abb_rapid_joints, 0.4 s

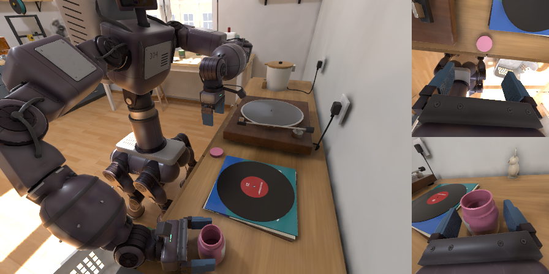R joints 41 83 -74 80 -113 -49 17, 630 -534 48, 90 42 -7, 42 -91 -1, 84. L joints 96 18 -72 96 -101 92 93, 507 -147 172, 1 0 -100, -7 -100 0, 94. Torso joints 185. Camera 723 -738 507, -33 76 -57, 93 37 -4
T_ROB_R: MoveAbsJ [41.0,82.9,-73.6,79.6,-112.8,-49.0,17.1], vmax, fine, tool0;
T_ROB_R: g_MoveTo 84.4;
T_ROB_L: MoveAbsJ [95.5,17.9,-71.6,96.4,-101.0,92.4,92.9], vmax, fine, tool0;
T_ROB_L: g_MoveTo 94.0;
Set_torso [184.8];

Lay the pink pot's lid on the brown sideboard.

T_ROB_R: MoveAbsJ [34.1,91.0,-73.8,85.9,-111.7,-55.9,16.5], vmax, fine, tool0;
T_ROB_R: g_MoveTo 94.0;
T_ROB_L: MoveAbsJ [95.5,18.0,-71.6,96.4,-101.0,92.4,92.8], vmax, fine, tool0;
